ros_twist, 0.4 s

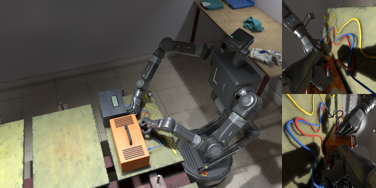R 661 -55 45, 73 2 -69, -3 100 0, 3, tips 22 34 107, 18 59 108, 6 45 62, -10 43 56, -22 42 50. L 606 89 48, 69 4 -72, -5 100 0, 3, tips 17 -34 106, 19 -59 108, 6 -45 63, -10 -43 55, -22 -42 51. Base. Camera 824 905 1286, -17 -66 -73, -97 25 1

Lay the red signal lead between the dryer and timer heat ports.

right_twist: {linear: {x: -0.034, y: -0.012, z: 0.053}, angular: {x: 0.00, y: 0.00, z: -0.11}}
right_gripper: {position: 0.012}
right_thumb: {thumb_x: -0.005, thumb_y: -0.016, thumb_z: 0.000}
right_index: {index_x: -0.003, index_y: 0.016, index_z: 0.000}
right_middle: {middle_x: 0.000, middle_y: -0.002, middle_z: 0.012}
right_ring: {ring_x: 0.000, ring_y: -0.002, ring_z: 0.009}
right_little: {little_x: -0.002, little_y: -0.002, little_z: 0.008}
left_twist: {linear: {x: -0.032, y: 0.008, z: 0.053}, angular: {x: 0.00, y: 0.01, z: 0.10}}
left_gripper: {position: 0.014}
left_thumb: {thumb_x: 0.001, thumb_y: 0.016, thumb_z: 0.001}
left_index: {index_x: -0.003, index_y: -0.018, index_z: -0.002}
left_middle: {middle_x: 0.000, middle_y: 0.001, middle_z: 0.012}
left_ring: {ring_x: 0.001, ring_y: 0.002, ring_z: 0.008}
left_little: {little_x: -0.001, little_y: 0.002, little_z: 0.008}
cmd_vel: {linear: {x: 0.001, y: 0.000}, angular: {z: 0.000}}
